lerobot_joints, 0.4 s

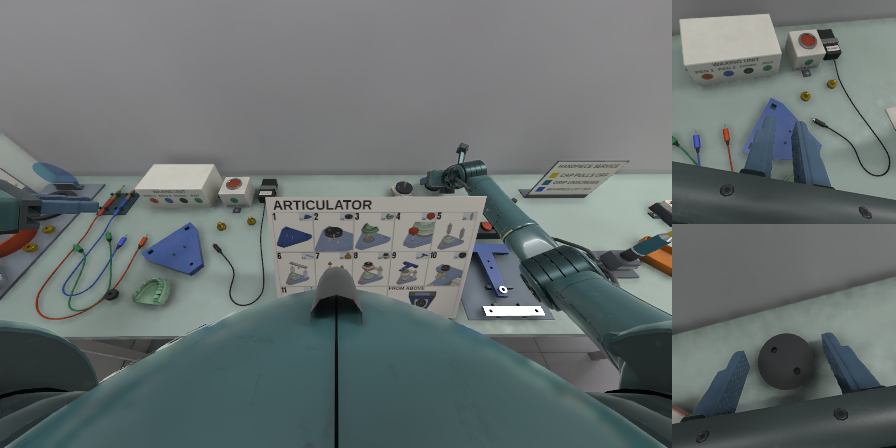R joints 44 27 -33 53 -147 44 11, 698 -341 20, 68 -1 -73, -2 -100 -1, 72. L joints -40 62 56 113 -87 69 -26, 392 474 232, 64 -29 -71, -42 -91 0, 17. Torso joints 462. Base. Head 0 52. Camera 104 0 543, 62 0 -79, 0 -100 0
{"right_j1.pos": 44.1, "right_j2.pos": 26.8, "right_j3.pos": -33.0, "right_j4.pos": 52.7, "right_j5.pos": -146.7, "right_j6.pos": 43.7, "right_j7.pos": 11.4, "right_grip.pos": 65, "left_j1.pos": -39.7, "left_j2.pos": 62.0, "left_j3.pos": 55.6, "left_j4.pos": 112.7, "left_j5.pos": -86.7, "left_j6.pos": 68.7, "left_j7.pos": -26.3, "left_grip.pos": 16, "t1.pos": 461.9, "forward.pos": 0.0, "left.pos": 0.0, "turn_left.pos": 0.0, "pan.pos": 0.1, "tilt.pos": 52.0}

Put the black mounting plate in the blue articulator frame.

{"right_j1.pos": 44.4, "right_j2.pos": 26.4, "right_j3.pos": -33.1, "right_j4.pos": 52.0, "right_j5.pos": -147.2, "right_j6.pos": 43.9, "right_j7.pos": 11.9, "right_grip.pos": 37, "left_j1.pos": -39.7, "left_j2.pos": 62.0, "left_j3.pos": 55.6, "left_j4.pos": 112.6, "left_j5.pos": -86.7, "left_j6.pos": 68.7, "left_j7.pos": -26.4, "left_grip.pos": 16, "t1.pos": 462.0, "forward.pos": -0.2, "left.pos": -0.2, "turn_left.pos": 0.0, "pan.pos": 0.1, "tilt.pos": 52.0}
